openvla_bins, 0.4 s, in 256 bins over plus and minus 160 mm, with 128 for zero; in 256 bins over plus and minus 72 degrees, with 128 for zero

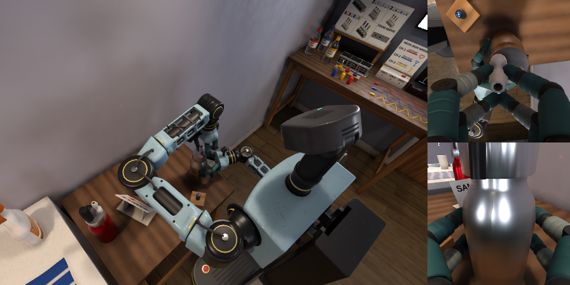R -65 101 1018, -95 21 -21, -30 -77 57, 66, tips 19 -41 131, 19 42 131, -19 42 131, -19 -42 131. L -36 24 914, -11 63 77, -62 -65 44, 7, tips 19 11 130, 19 -12 131, -19 -5 128, -19 6 128. Base. Camera 951, 11 -62 -77

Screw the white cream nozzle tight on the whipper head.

128 128 128 128 128 128 118 128 128 128 128 128 128 128 128 128 128 128 128 130 132 125 124 149 154 0 128 128 128 128 128 128 128 128 128 128 128 128 128 128 128
